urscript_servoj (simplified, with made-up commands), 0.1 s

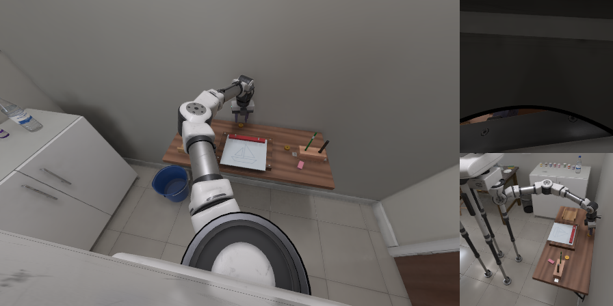R joints -34 94 105 58 -97 -74 -40, 924 76 54, 12 3 -99, 27 -96 0, 44. Torso joints 623. Base. Camera 243 14 624, 60 11 -79, 18 -98 0
servoj([-0.5957, 1.6358, 1.8303, 1.0191, -1.6847, -1.2922, -0.6899])
rq_move(154)
set_torso([0.623])
set_base([0.000, 0.000, 0.0000])

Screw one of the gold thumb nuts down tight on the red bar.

servoj([-0.5878, 1.6126, 1.8479, 1.0122, -1.6681, -1.2727, -0.7743])
rq_move(161)
